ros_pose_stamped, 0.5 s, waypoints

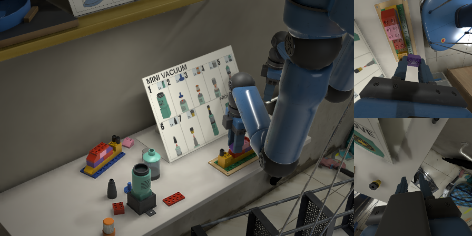R 464 -418 84, 10 5 -99, 45 -89 0, 33. L 376 -39 101, 0 0 -100, -83 56 0, 31. Base. Camera -319 1255 1132, 49 -68 -54, -80 -60 3
right_pose: {position: {x: 0.4643, y: -0.4181, z: 0.0843}, orientation: {x: -0.971, y: -0.233, z: -0.056, w: 0.015}}
right_gripper: {position: 0.0334}
left_pose: {position: {x: 0.3764, y: -0.0390, z: 0.1009}, orientation: {x: -0.466, y: 0.885, z: 0.001, w: 0.003}}
left_gripper: {position: 0.0307}
base: {forward: 0.0000, left: 0.0000, turn_left: 0.000}

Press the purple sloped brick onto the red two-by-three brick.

right_pose: {position: {x: 0.5828, y: -0.4282, z: 0.0778}, orientation: {x: -0.994, y: -0.074, z: -0.079, w: 0.006}}
left_pose: {position: {x: 0.4006, y: -0.0799, z: 0.1049}, orientation: {x: -0.611, y: 0.792, z: -0.002, w: 0.001}}
left_gripper: {position: 0.0183}
base: {forward: -0.0001, left: 0.0001, turn_left: 0.000}
